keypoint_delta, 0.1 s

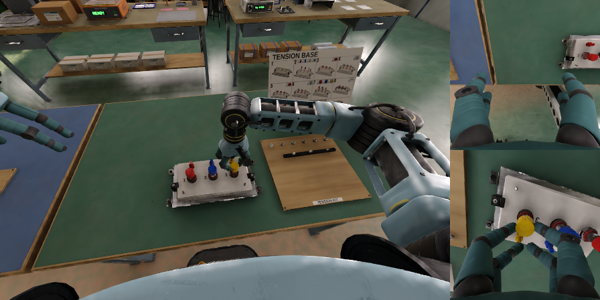R 25 475 290, 0 100 0, -91 0 -41, 22, tips 18 -19 131, 19 20 131, -19 10 128, -19 -10 129. L -400 260 202, 0 100 0, 99 0 13, 112, tips 19 66 131, 19 -66 131, -19 -66 131, -19 66 131. Base. Camera 570, 0 81 58, 100 0 0

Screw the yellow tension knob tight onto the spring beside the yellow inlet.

R499500500504501504498501496t500498500i500502500m500500500r500500500 L500500500500500500500500500 B500500500
